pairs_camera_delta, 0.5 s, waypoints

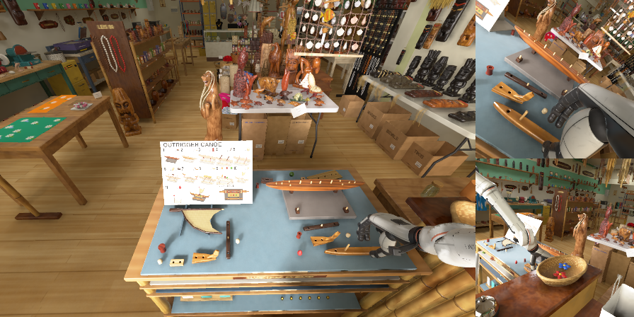R 483 317 705, 0 78 62, -3 -62 78, 38, tips 21 37 176, 34 96 178, 9 96 178, -14 57 94, -30 56 85. Base. Camera 758, 0 -78 -62

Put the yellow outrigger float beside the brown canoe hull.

position x=+1 y=+29 z=+23 rotation rx=+0.1 ry=+0.1 rz=-0.1 grip=+1 thumb thumb_x=+0 thumb_y=-1 thumb_z=+0 index index_x=+0 index_y=+0 index_z=+0 middle middle_x=+0 middle_y=+0 middle_z=+0 ring ring_x=+0 ring_y=+0 ring_z=+0 little little_x=+0 little_y=+0 little_z=-1 | base forward=+0 left=+0 turn_left=+0.0
